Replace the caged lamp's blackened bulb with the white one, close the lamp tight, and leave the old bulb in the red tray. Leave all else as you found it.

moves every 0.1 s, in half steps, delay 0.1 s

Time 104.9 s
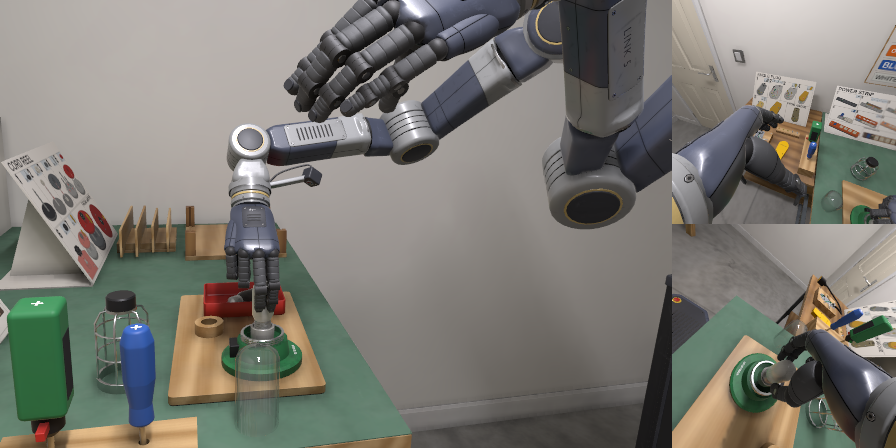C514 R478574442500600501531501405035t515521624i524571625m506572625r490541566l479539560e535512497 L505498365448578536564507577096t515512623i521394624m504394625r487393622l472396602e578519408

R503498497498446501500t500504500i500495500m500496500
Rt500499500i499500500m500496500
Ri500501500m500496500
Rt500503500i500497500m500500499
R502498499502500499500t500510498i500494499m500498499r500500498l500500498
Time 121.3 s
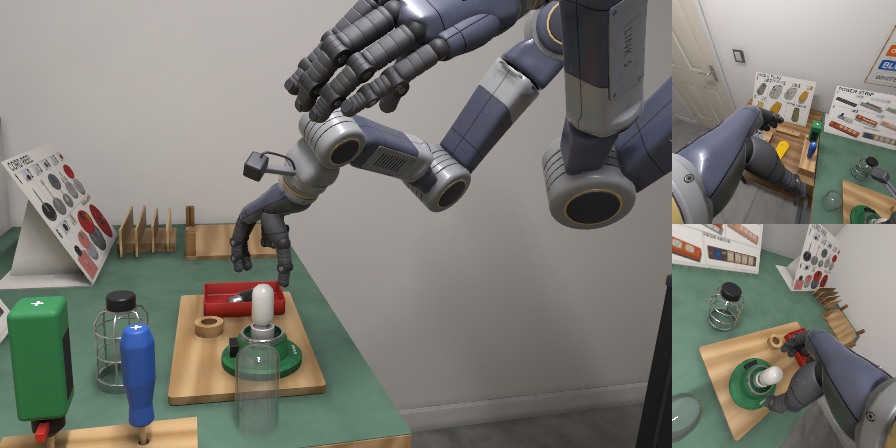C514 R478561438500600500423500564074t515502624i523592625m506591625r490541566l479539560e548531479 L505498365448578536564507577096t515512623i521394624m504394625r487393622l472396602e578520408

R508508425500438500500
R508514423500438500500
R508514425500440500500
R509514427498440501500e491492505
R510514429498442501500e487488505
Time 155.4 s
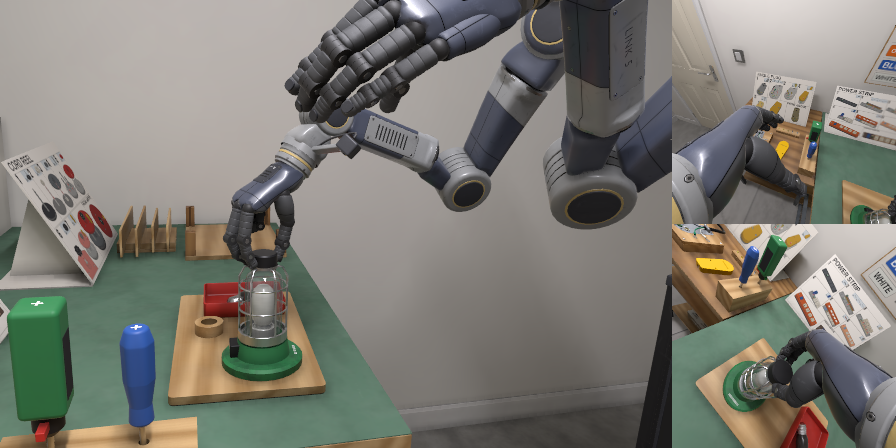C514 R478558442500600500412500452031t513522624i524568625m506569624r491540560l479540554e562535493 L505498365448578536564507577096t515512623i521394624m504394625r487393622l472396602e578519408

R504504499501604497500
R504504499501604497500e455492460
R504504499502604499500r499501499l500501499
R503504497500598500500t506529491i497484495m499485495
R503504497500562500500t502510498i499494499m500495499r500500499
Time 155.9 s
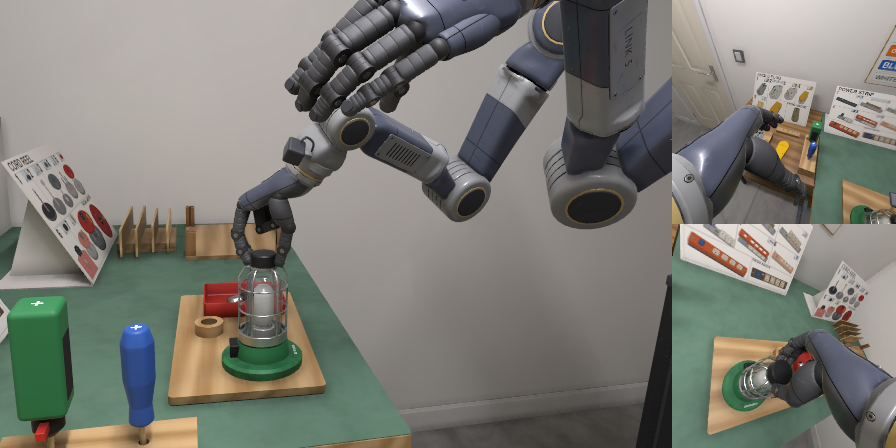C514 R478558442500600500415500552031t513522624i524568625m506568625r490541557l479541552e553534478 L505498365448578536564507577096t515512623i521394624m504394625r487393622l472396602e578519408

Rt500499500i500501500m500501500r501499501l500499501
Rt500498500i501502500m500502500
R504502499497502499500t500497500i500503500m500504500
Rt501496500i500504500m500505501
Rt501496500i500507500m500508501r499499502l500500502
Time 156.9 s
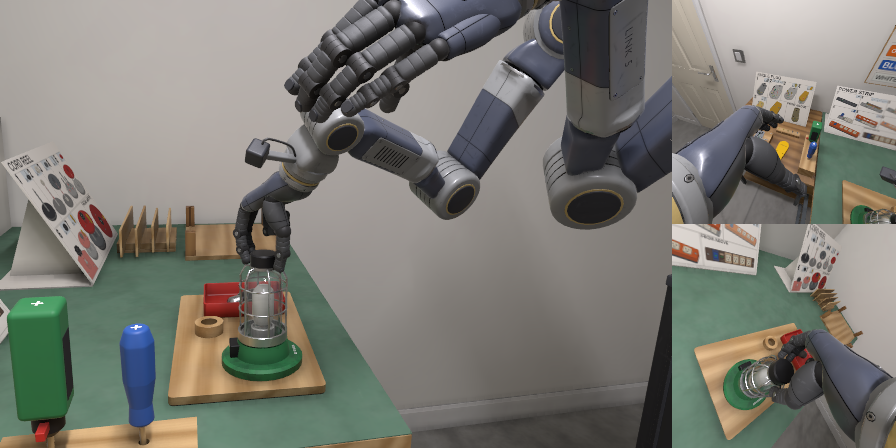C514 R478558442501600500426501567048t514516624i524577626m506581626r490540563l479539557e551534476 L505498365448578536564507577096t515512623i521394624m504394625r487393622l472396602e578519408

R502492499501494502500r500500502
R501494497501458502500r500500502e520506527
R502498499500418500500
R504498501497400499500
R504498501498398501500e546510543
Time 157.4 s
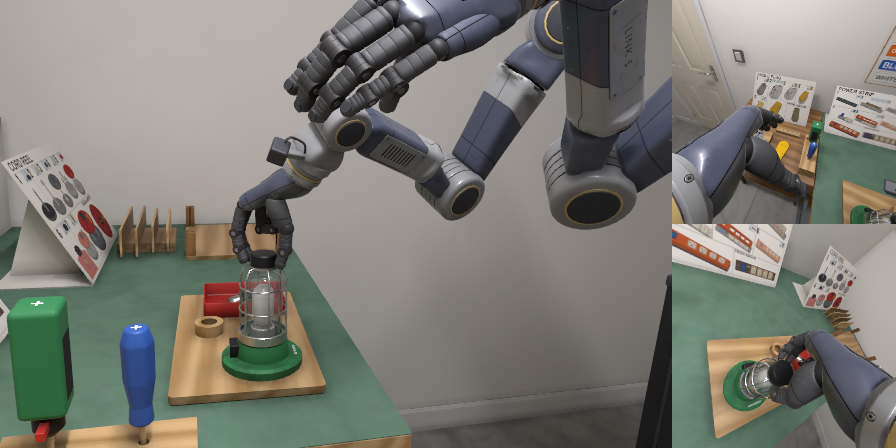C514 R478558442501600500409501541045t515517624i524576626m506577626r490540566l479539559e556535481 L505498365448578536564507577096t515512623i521394624m504394625r487393622l472396602e578519408

R502498499499398503500
R501498497498398501500
R503498495498398501500m501500500
R501500497498398501500
R502498499498398501500
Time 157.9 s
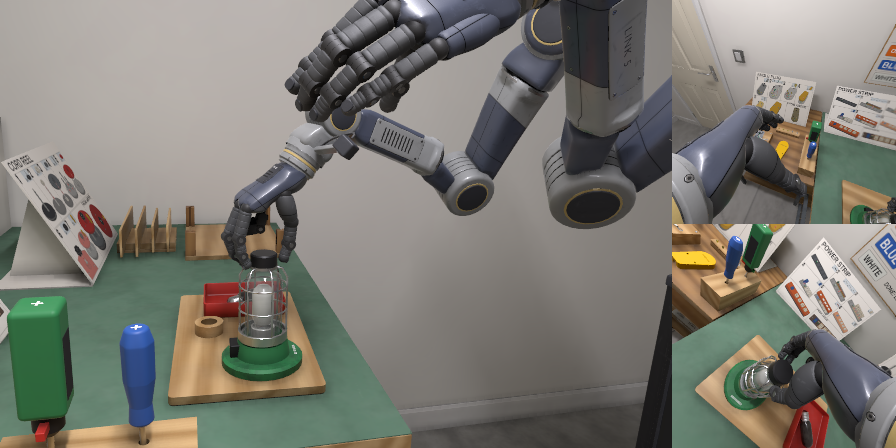C514 R478558442501600501415501448045t515517624i524576626m506576626r490540566l479539559e561534493 L505498365448578536564507577096t515512623i521394624m504394625r487393622l472396602e578519408

R503496501498398501500
R503498501500398500500
R502498499500398500500t500504501i500495500m500495500
R503502497499398498500t500505500i500494500e415432485
R503504497497404499500t500505500i500494500m500495500
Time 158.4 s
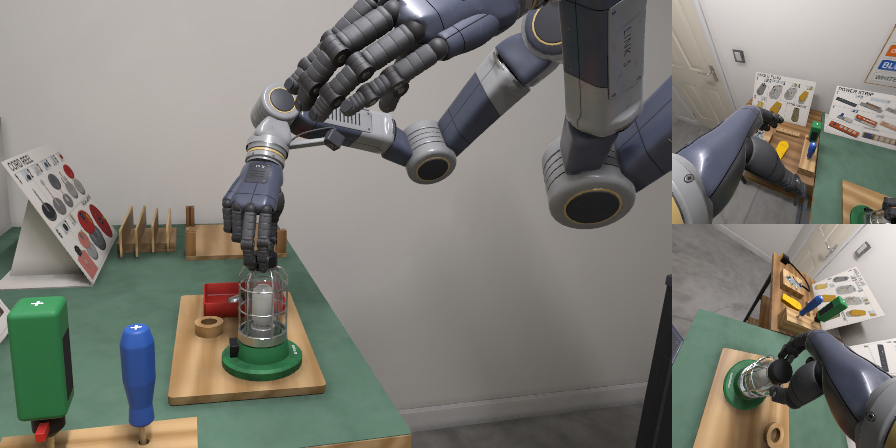C514 R478558442500600501495501400043t515517624i524575626m507575625r490540566l479539559e544521499 L505498365448578536564507577096t515512623i521394624m504394625r487393622l472396602e578519408

R502500499498442501500t500505500i500499500m500494500
R504500501500480500500t501500500m500494500
Rt500501499i500497499m500499499
Rt500508498i500494499m500496498r500500499
R503502501501508502500t500510498i500494499r500500498l500500499
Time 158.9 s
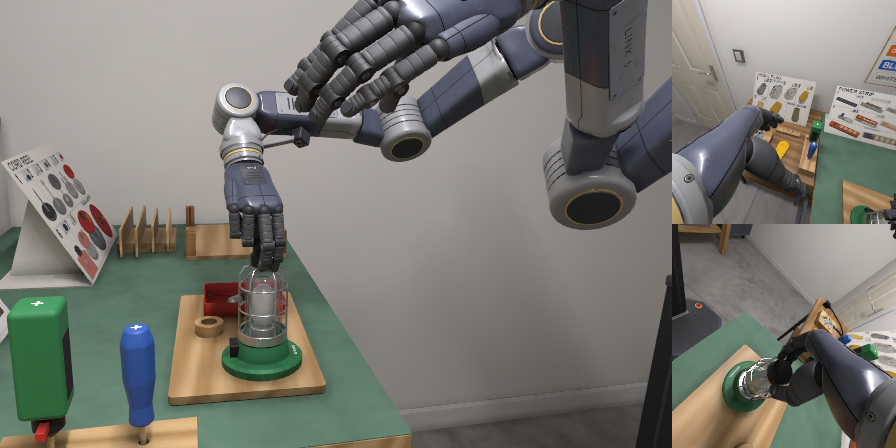C514 R478558441500600500540500408037t515520624i524573626m507570626r490540566l479539559e534512495 L505498365448578536564507577096t515512623i521394624m504394625r487393622l472396602e578520408

R503502501503544501500t500508499r500500497l500500498
R503502501502582499500
R503504501502600499500t502508499e579558526
R503504501503604501500t503509499i498494499
R503504501503604501500t503510499i498493499m499495499r500501499l500500499
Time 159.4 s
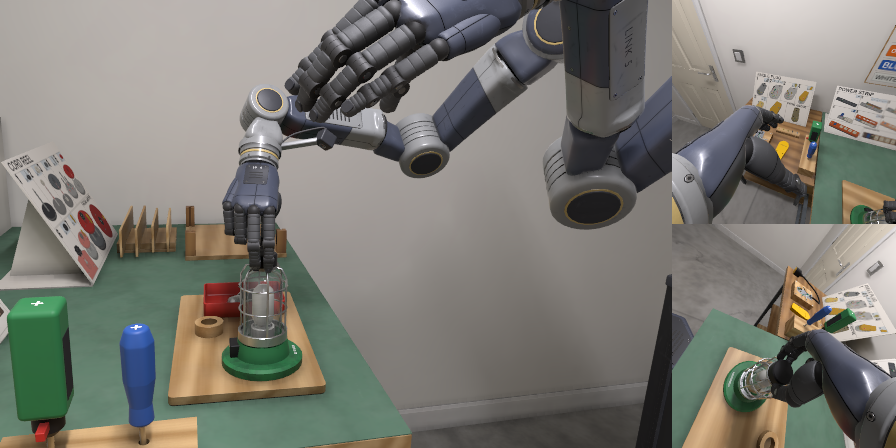C514 R478558442501600500490500400035t513521624i525573626m507570625r490540563l478539557e545521499 L505498365448578536564507577096t515512623i521394624m504394625r487393622l472396602e578519408

R502504499502604499500t502508499i499494499m499496499
R502504499502604499500
R502504499503604501500t502509498i499493499m500495498
R504504499503604501500
R504504499502606499500e500516456
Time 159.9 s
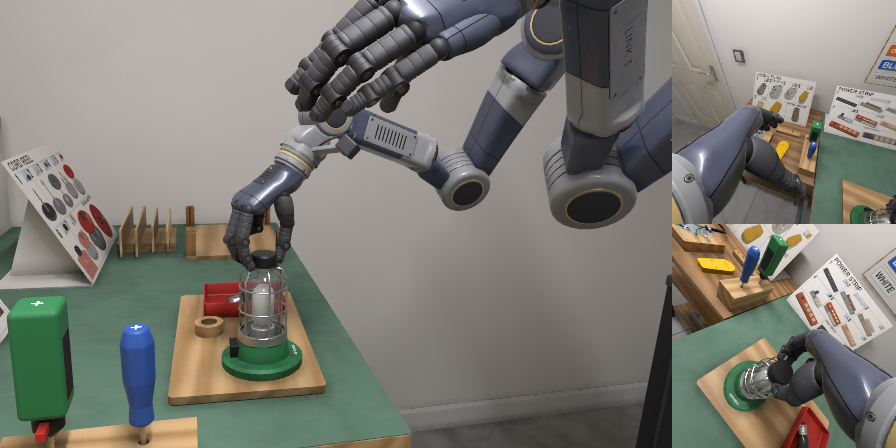C514 R478558442501600500413500451035t514521624i525573626m506569625r490541562l478539556e562534493 L505498365448578536564507577096t515512623i521394624m504394625r487393622l472396602e578519408

R504504499502606499500t502511498i499492499m500495498r500500499
R504504499502604499500
R504504499502604499500
R504504499502598499500t502509499i499494499m500496499e436478454
R504502499502562499500t501503500i499498500m500499500
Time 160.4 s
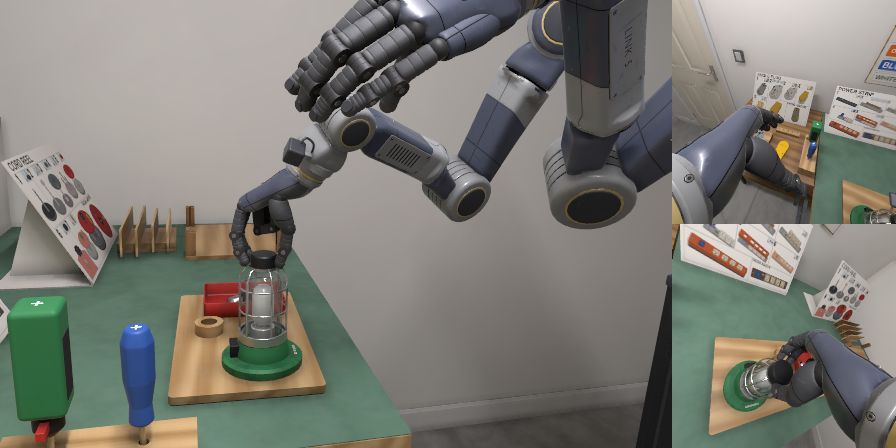C514 R478558442500600500415500553035t513521624i525573626m506569625r490541562l478539556e552534479 L505498365448578536564507577096t515512623i521394624m504394625r487393622l472396602e578520408

Rt501499500i500501500m500501500
R504502501499504498500t502498500i500503500m500502500
Rt502497500i500504500m500503500
Rt501497500i500504500m500503500
Rt500498500i500504500
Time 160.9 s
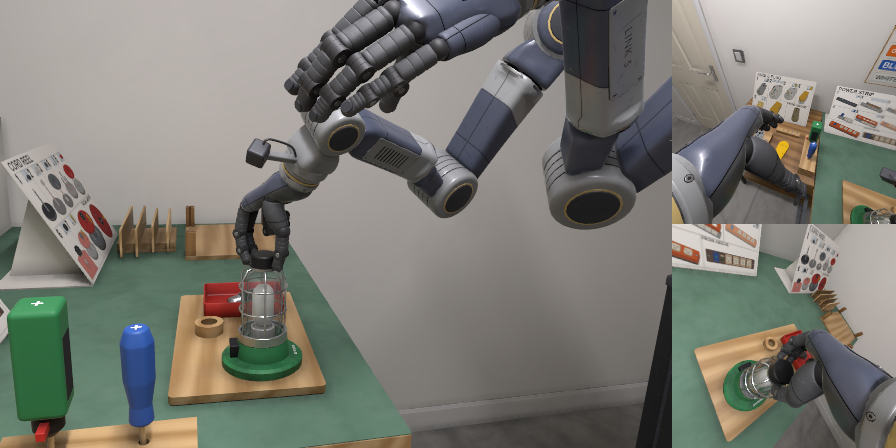C514 R478558442500600500425500567039t513519624i525574625m506572625r490541562l478539556e550533477 L505498365448578536564507577096t515512623i521394624m504394625r487393622l472396602e578520408

hold
Ri500502500
R502496499
R502492499500494500500
R502494499500458500500i500499500m500502500r500500501l500500501
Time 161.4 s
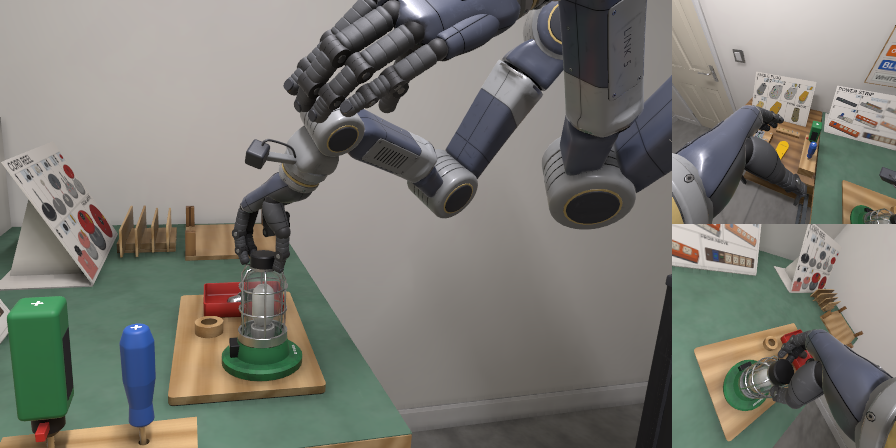C514 R478558442501600500425501566044t513517624i525578625m506574625r490541562l478539556e550533477 L505498365448578536564507577096t515512623i521394624m504394625r487393622l472396602e578519408

R504498499500418500500t501500500i499499500r500500502l500500502
R504498499498402501500i499498500r500499503e556516546
R502496499498398501500t502500500r500500502
R502498499498398501500t501500500r500500502l501500501
R503500495498398501500e510486547
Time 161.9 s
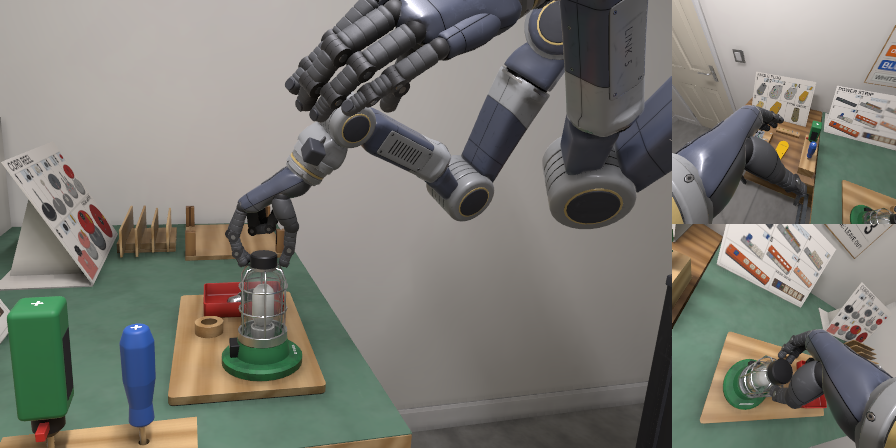C514 R478558442501600500400501493044t514517624i524577625m506576625r490541564l478539558e562536488 L505498365448578536564508577096t515512623i521394624m504394625r487393622l472396602e578519408

R501498497498398501500
R501498502498398501500l500500501
R503498501498398501500
R503498501498398501500
R504498499500398500500
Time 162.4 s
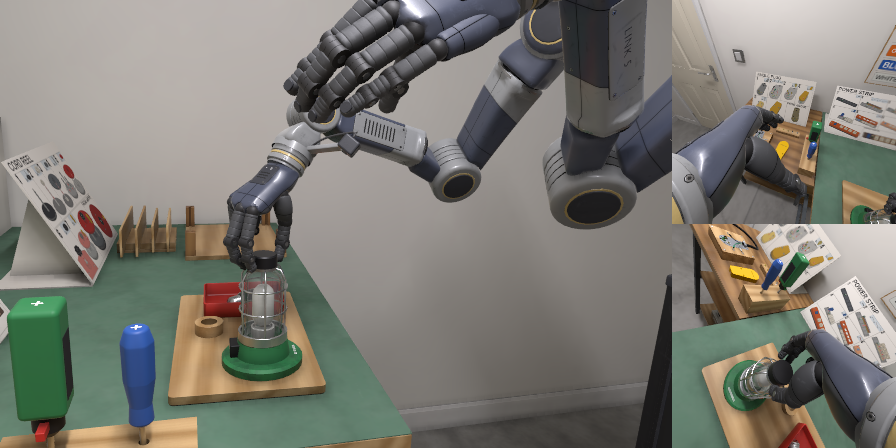C514 R478558442500600501440501420044t515517624i524576625m506576625r490541565l479539559e556529499 L505498365448578536564507577096t515512623i521394624m504394625r487393622l472396602e578519408

R502498499500398500500t500504500i500496500
R503500497499398498500t500505500i500495500
R503502497497404499500i500498500
R501500497498440501500t500504500i500501500
Rt501509499i499495499m500495499l500500499
